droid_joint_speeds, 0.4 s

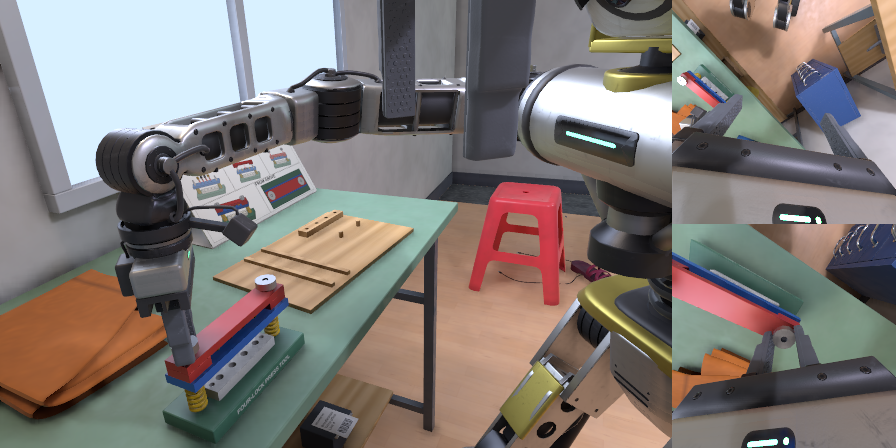R joints 95 5 -97 50 -82 89 -137, 563 -36 116, -1 0 -100, -4 100 0, 29. L joints 153 37 -118 95 138 -101 50, 361 180 382, 0 0 -100, 0 100 0, 110. Torso joints 331. Base. Camera 461 421 424, -16 -91 -38, -98 20 -7

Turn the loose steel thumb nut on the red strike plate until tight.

[0.07, 0.00, -0.16, 0.02, 0.15, -0.08, 2.05, 1.00, 0.00, 0.00, 0.00, 0.00, 0.00, 0.00, 0.00, 0.00, -0.001, 0.000, 0.000, 0.000]
